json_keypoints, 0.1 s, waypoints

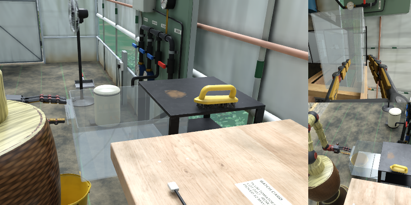R 412 106 855, 71 -70 -14, 10 -9 99, 64. Camera -317 -603 1282, 84 39 -37, 43 -90 4
{"arm": {"points": [327.4, 189.8, 870.9, 407.6, 109.9, 813.0, 416.4, 102.6, 896.5]}}

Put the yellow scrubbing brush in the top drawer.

{"arm": {"points": [316.3, 201.7, 883.2, 395.8, 121.7, 824.4, 404.8, 113.7, 907.8]}}
